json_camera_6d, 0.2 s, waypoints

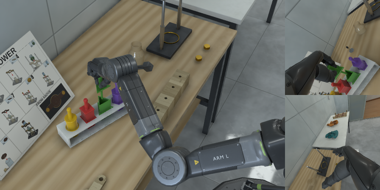R 331 -407 1226, -75 25 62, 46 -47 75, 96, tips 15 -12 123, 21 106 124, 4 106 125, -13 107 122, -28 104 102. L -140 -42 1231, -30 60 74, 36 79 -50, 3, tips 15 -37 124, 23 -57 126, 6 -52 125, -10 -43 56, -22 -42 51. Base. Camera 1800, 1 -69 -72
{"right": {"position": [0.331, -0.407, 1.226], "rotation": [-0.477, -0.848, -0.231, 0.465, -0.466, 0.753], "gripper": 0.096, "thumb": [0.015, -0.012, 0.123], "index": [0.021, 0.106, 0.124], "middle": [0.004, 0.106, 0.125], "ring": [-0.013, 0.107, 0.122], "little": [-0.028, 0.104, 0.102]}, "left": {"position": [-0.140, -0.042, 1.231], "rotation": [0.885, -0.114, 0.452, 0.355, 0.792, -0.496], "gripper": 0.003, "thumb": [0.015, -0.037, 0.124], "index": [0.023, -0.057, 0.126], "middle": [0.006, -0.052, 0.125], "ring": [-0.010, -0.043, 0.056], "little": [-0.022, -0.042, 0.051]}, "base": [0.000, 0.000, 0.000]}

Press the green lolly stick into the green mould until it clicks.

{"right": {"position": [0.331, -0.407, 1.226], "rotation": [-0.476, -0.849, -0.230, 0.465, -0.465, 0.753], "gripper": 0.096, "thumb": [0.015, -0.012, 0.123], "index": [0.021, 0.106, 0.124], "middle": [0.004, 0.106, 0.125], "ring": [-0.013, 0.107, 0.122], "little": [-0.028, 0.104, 0.102]}, "left": {"position": [-0.141, -0.037, 1.236], "rotation": [0.904, -0.111, 0.413, 0.328, 0.798, -0.505], "gripper": 0.000, "thumb": [0.017, -0.052, 0.118], "index": [0.021, -0.045, 0.121], "middle": [0.006, -0.048, 0.123], "ring": [-0.010, -0.042, 0.056], "little": [-0.021, -0.041, 0.051]}, "base": [0.000, 0.000, 0.000]}
